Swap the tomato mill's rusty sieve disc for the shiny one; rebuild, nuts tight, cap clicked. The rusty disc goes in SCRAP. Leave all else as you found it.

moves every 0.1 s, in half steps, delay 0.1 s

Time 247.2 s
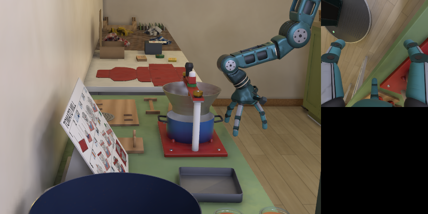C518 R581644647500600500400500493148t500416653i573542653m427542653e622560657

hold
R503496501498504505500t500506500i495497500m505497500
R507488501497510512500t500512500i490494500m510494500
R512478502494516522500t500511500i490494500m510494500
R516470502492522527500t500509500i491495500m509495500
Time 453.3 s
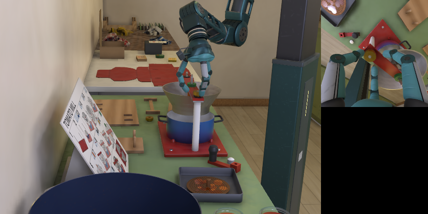C518 R532598603500600500468500595052t500463653i528516653m472516652e568562667

R494500485t500504500
R523502483t500503499
R540506487500490500500t500503499
R528506494500456500500
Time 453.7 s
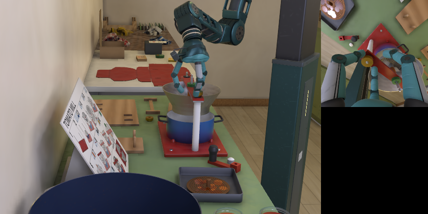C518 R530599601500600500469500595050t500466653i528516653m472516652e566561665

R510502498500424500500
R497498499500410500500
R497500499500418500500
R500500500499452498500
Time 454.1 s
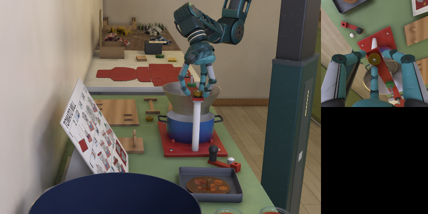C518 R534599600500600500431500572048t500467652i528516653m472516652e563559661

hold
R501498502500498500500
hold
R500500500
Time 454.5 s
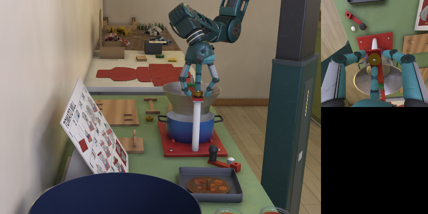C518 R534599600500600500417500555048t500467652i528516653m472516652e561557658

Rt500504500i496498500m503498500
Rt500505500i495497500m504498500
Rt500505500
Rt500505500i495497500m504498500
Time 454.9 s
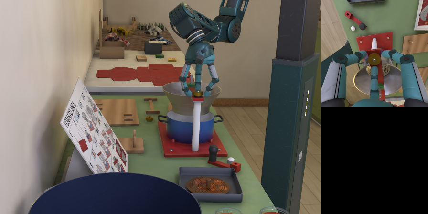C518 R534599600500600500417500555043t500470652i526515653m474515652e561557658

Rt500505500i495497500m504498500
Rt500505500i495497500
Rt500505500i495497500m504498500
Rt500505500i499500499m504498500
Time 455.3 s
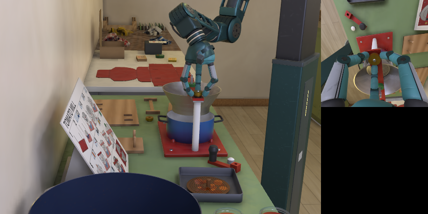C518 R534599600500600500417500556031t500477652i520512653m478513652e561557658

Rt500499500i500500499
Rt500499499m504498500
Rt500504499i497498499m502499499
Rt500521491i476486487m522487487
Rt500532482i464479473m534480473
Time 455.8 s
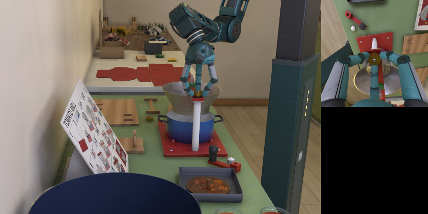C518 R534599600500600500417500556029t500477652i520512652m481511652e561557658

Rt500531481i464479472m534480473
R500498500500504500500i465480473
R500498500500518500500m533481474
R500498500500540500500
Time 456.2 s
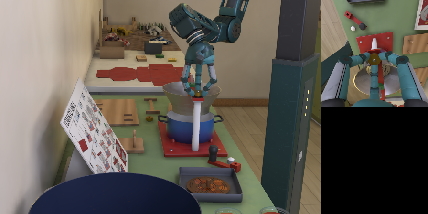C518 R534600600500600500417500556023t500480652i518510652m483510651e561557659

R500498500500574500500
R500498500501600502500
R500498500501610502500t500532480i465480472m534480473
R500498500500612500500t500535477i461478467m538478468
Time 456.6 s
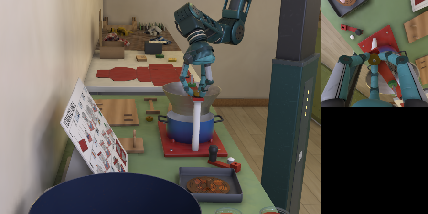C518 R534600600500600500452500588023t500480652i517510651m483510651e566560664

R500498500500612500500t500539473i458476461m541476462
R498498501498600501500t500540470i456475457m542475458
R498498501498560501500
hold
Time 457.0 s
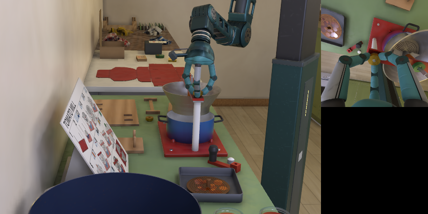C518 R534600600500600500526500597023t500480652i517510651m484510651e573563669

hold
Rt500537474i459477463m540477464
Rt500519491i478488487m521488487
Rt500499500i499500500m501500500
R498500501500494500500t500499500i501500500m499500500
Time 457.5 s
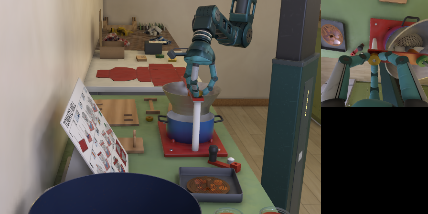C518 R534600600500600499536501593023t500480652i517510651m483510651e574563669

R497500499500482500500t500499500i501501500m499501500
R500500500502464499500t500499499i501501499m499500499
R500502500502432499500t500497499i502501499m498501499
R500502500502406499500t500495500i504503500m496503500
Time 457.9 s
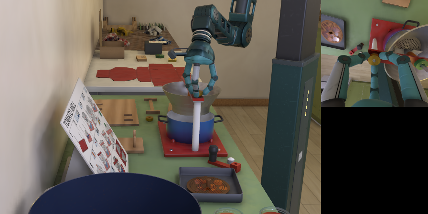C518 R534599600500600500524500597029t500477652i520511652m481511652e573563669

R500500500500392500500t500494500m495503501
R500498500500388500500t500497501
R498500501500388500500
R497500499499396498500
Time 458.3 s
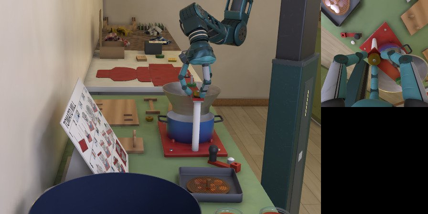C518 R534600600500600500454500589039t500471652i523514652m476514652e567561664

R499500498499432498500
hold
hold
hold
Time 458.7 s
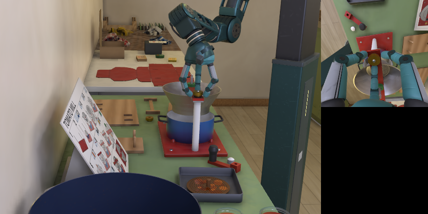C518 R534600600500600500417500555040t500471653i524514652m476514652e561557658

R501498502500500500500
hold
Rt500506500i497498501m503498501
hold
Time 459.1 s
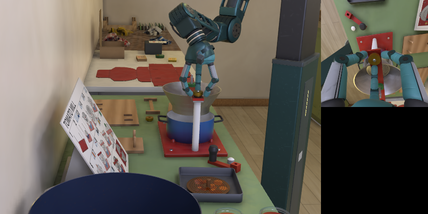C518 R534599600500600500417500555040t500471653i524514652m476514652e561557658

Rt500506500i496498500m504498500
Rt500506500i495497500m505497500
Rt500501500i495497500m505497500
Ri495497500m505497500
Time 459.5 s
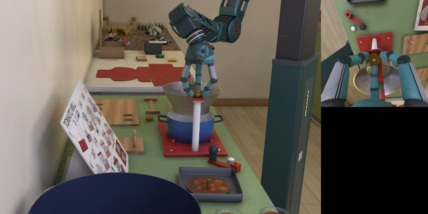C518 R534599600500600500417500555030t500477653i520512653m479512653e561557658

Rt500510496i490494495m510494495
R500502500t500527486i471483480m529483480
Rt500539473i458476460m542476460
Rt500542469i455474453m545474454
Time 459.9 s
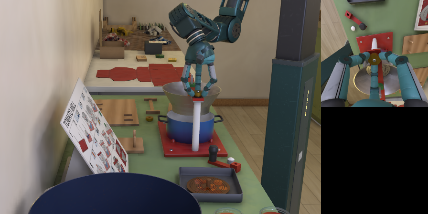C518 R534599600500600500417500555025t500479653i518510653m482510653e561557658

R498500501500508500500t500540470
R498498501500524500500t500539471m543475456
R497498499500550500500i455474454
R498498501500582500500m543475457
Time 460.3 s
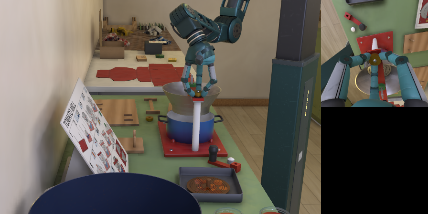C518 R534600600500600500421500561023t500481652i518510652m483510651e562558659

R498498501500604500500
R498498501500614500500
R496498502500614500500
R497498503500614500500
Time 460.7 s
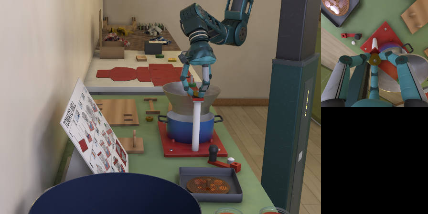C518 R534600600500600500475500597023t500481652i518510652m483510651e569562666

R497498503498590501500
R499498503499548503500
hold
hold
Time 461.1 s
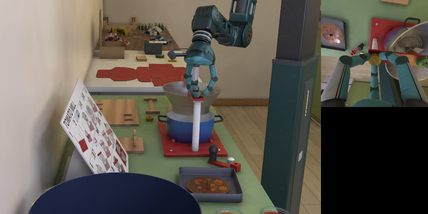C518 R534600600500600500534500594023t500481651i518510652m483510651e574563669

R497498503500502500500
hold
Rt500522489i472484482m526485483
R497498503500500500500t500499500i499500500m501500500
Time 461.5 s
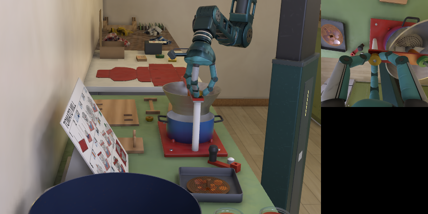C518 R534600600500600500535500594023t500481651i518510652m483510651e574563669

Ri501500500m499500500
Rt500499500
R499500503500492500500t500499499i501501499m499500499
R498500501500476500500t500499499i502501499m499501499
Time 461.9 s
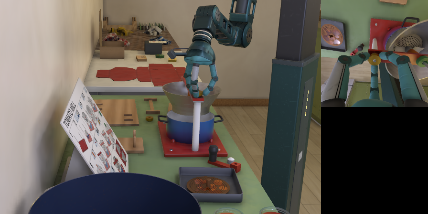C518 R534600600500600500533500594029t500478652i520511653m481511652e574563669

R499500503500450500500t500494500i505503500m495503500
R498500501502418499500t500493500m494503500
R498500501502398499500t500496501
R499500498500390500500m498501500
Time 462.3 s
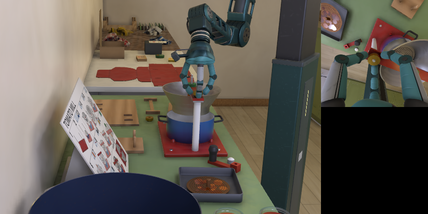C518 R534600600500600501482499598040t500471652i524514652m476514652e570562666

R499500498499388498500
R499500498499388498500
R500498500499412498500
R500498500500456500500
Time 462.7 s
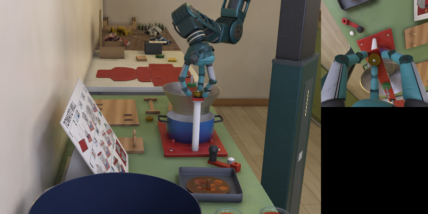C518 R534600600500600500424500565040t500472653i525514652m475514652e563559661

R500498500500488500500
hold
R501500502500500500500
hold
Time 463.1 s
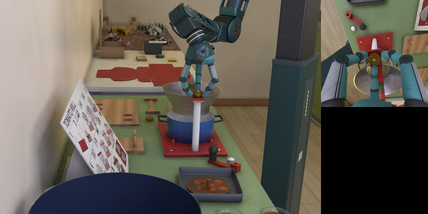C518 R534599600500600500417500555040t500472653i525514652m475514652e561557658

hold
Rt500505500i496498500m503498501
hold
Rt500505500i496497500m504498500
Rt500505500i496497500m505497500
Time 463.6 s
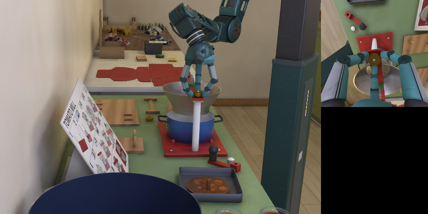C518 R534599600500600500417500555034t500476653i522513652m477513653e561557658

R500500500t500501500i496497500m505497500
Ri495497500
Ri500500499m505497500
Rt500511496i489494495m511494495
Rt500527486i470483479m529483479
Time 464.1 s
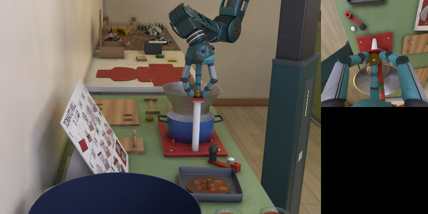C518 R534599600500600500417500555028t500476653i520511653m482511653e561557658

Rt500533480i463478471m536479470
R500500500500508500500t500531481m535480471
R501498502500524500500t500532481i463478470m537479469
R499498503500550500500t500531481i464479470
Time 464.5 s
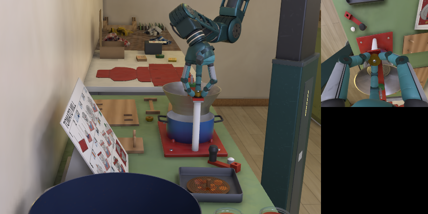C518 R534600600500600500419500559023t500480652i517510652m483510652e561557659

R499498503500582500500t500533479i461478467m539477466
R501498502500606500500t500536476i458476462m542476460
R501498502500614500500t500539472i456474456m545474454
R502498504498614501500m545474453
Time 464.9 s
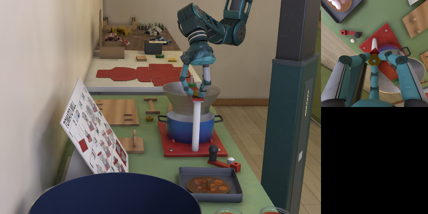C518 R534600600500600501465500594023t500480652i517510651m483510652e567561664

R502498504499616503500
R503498501498594501500m545474454
R503498501498550501500
hold
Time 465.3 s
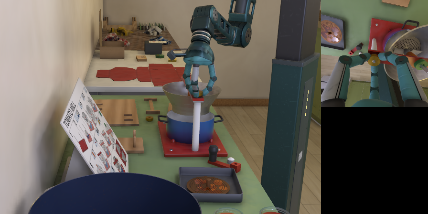C518 R534600600501600500532500595023t500479652i516509651m483510652e573563669

Ri458476458m543475455
R498498496500504500500
hold
hold
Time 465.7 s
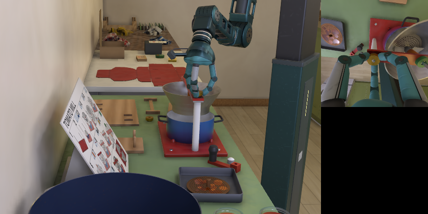C518 R534600600500600500534500594022t500478652i516509651m484509652e574563669

Rt500523488i475485483m526484482
Rt500501500i499500500m501500500
R498498496500500500500t500499500i501500500m499500500
R498498496500498500500t500499500i501501500m499501500
R498500496500486500500t500499499i500500499m499500499
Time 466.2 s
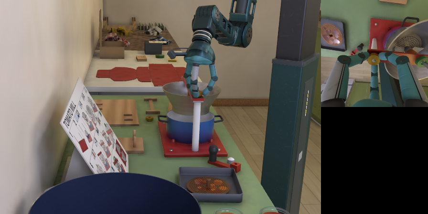C518 R534600600500600499534501594027t500476653i518511652m482511653e574563669

R499500498500466500500t500498499i501500499m499501499
R499500498500432500500t500495500i505503500m494503500
R500500500500404500500i506503500m494504500
R498500501500390500500t500498501
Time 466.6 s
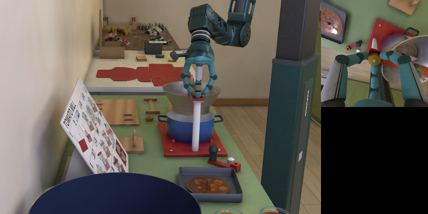C518 R534600600500600500500500600034t500473652i521512652m479512652e572563668

R497500499500394500500i502501500m498501500
R499500498500432500500
R500500500500472500500
Ri500500501
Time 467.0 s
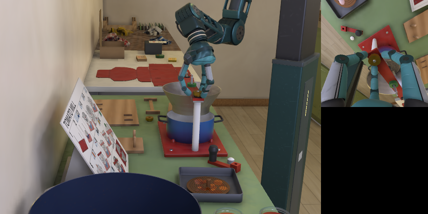C518 R534600600500600500444500583040t500472653i525514652m475514652e565560663

hold
Rt500503500i499499501m502499501
Rt500506500i495497500m503498501
Rm504498500
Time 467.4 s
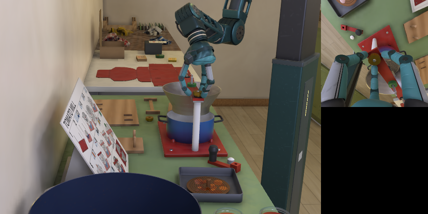C518 R534600600500600500443500582038t500474653i524514653m476514653e565560663

Rt500506500i495497500m505497500
Rt500501500i495497500m505497500
Ri495497500m505497500
Ri499500499m505497499
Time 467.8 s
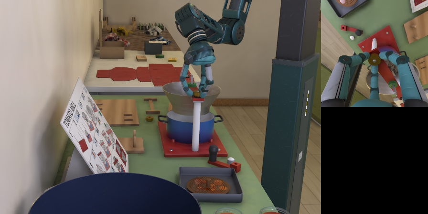C518 R534600600500600500443500582029t500477653i520511653m481511653e565560663

Rt500511496i488493494m511494495
R500500500t500527486i469482479m529483480
Rt500533480i462478470m536479471
R500498500500504500500
R501498502500516500500t500530482i464479472
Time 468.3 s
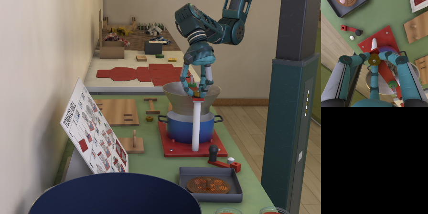C518 R534600600500600500443500582024t500480652i518510652m483510652e565560663

R501498502500534500500t500532480i463478469m537478468
R501498502500566500500t500535477i459476463m540476463
R500498500500588500500t500539472i457475457m543475457
R501496497498568501500t500542470i456475456m543475456
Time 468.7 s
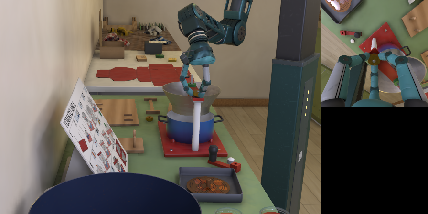C518 R534600601501600501473499596023t500478652i516509652m484509651e570562667

Rt500542470m542475458
Rt500539471i454473454m541476459
hold
R493498503498506501500
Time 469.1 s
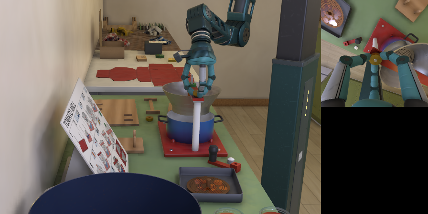C518 R535600600500600500492500600022t500482651i520511652m486508650e571562667

R494498501498520501500
R494498501500536500500
R493498503500558500500
R493498505500570500500t500536473i452471453
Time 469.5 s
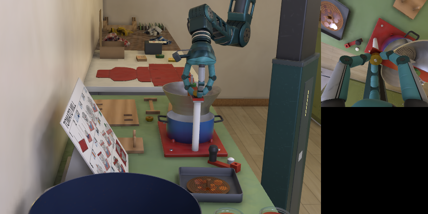C518 R535600599500600500503500600022t500483651i520512652m485508650e572563668

R493498505498552501500
hold
hold
R494498507500508500500
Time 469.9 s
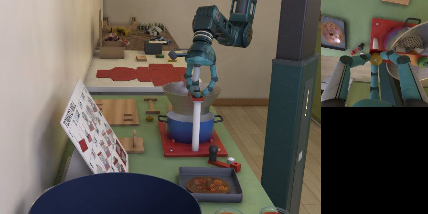C518 R534600599500600500532500595022t500483651i521512652m485509651e574563669

Rt500528482i460476468m535481472
Rt500510495i484490493m514493493
Rt500499500i500500501m500500501
Rt500499500m499500500
Rt500499499i501500499m499500499
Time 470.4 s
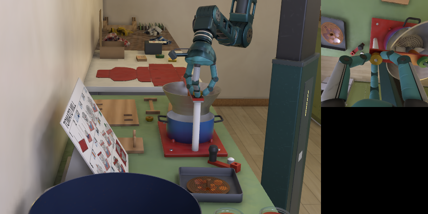C518 R534599599500600499533501594027t500480651i522513653m483510652e574563669

Rt500500499i502501499m500500499
Rt500496499i505503499m496503499
Rt500493501i504502500m493504500
Rt500492501i502501500m492504500
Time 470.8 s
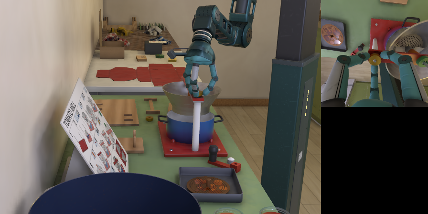C518 R534600600500600499535501594031t500478651i524514653m481511652e574563669

Rt500495501m495503501
Rt500498501m499501501
R500498500
R501492502
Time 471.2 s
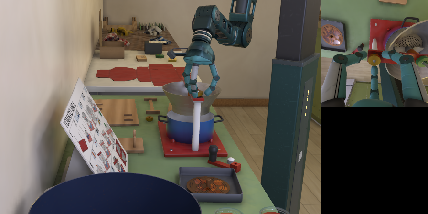C518 R534600600500600499535501594043t500470652i526515653m474515652e574563669

R499470503500492500500
R494450507500486500500
R477444527500484500500
R459452551502488499500
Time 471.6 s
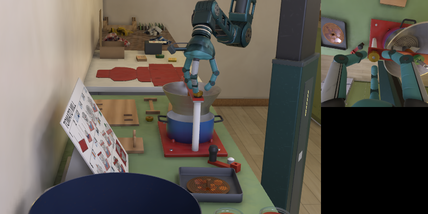C518 R533594601500600499531501595042t500470653i526515653m475515653e573563668

R443466570
R439484581
R440502589
R443510590500504500500
